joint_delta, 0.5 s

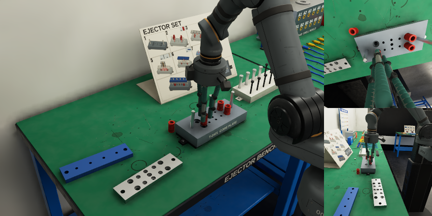R joints 78 26 31 110 -11 44 -56, 6 -499 90, 0 -1 -100, -87 -50 1, 21. Torso joints 761. Base. Camera 681 104 722, -52 -64 -56, -78 63 0

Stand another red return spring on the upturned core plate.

R499504514503506480503491
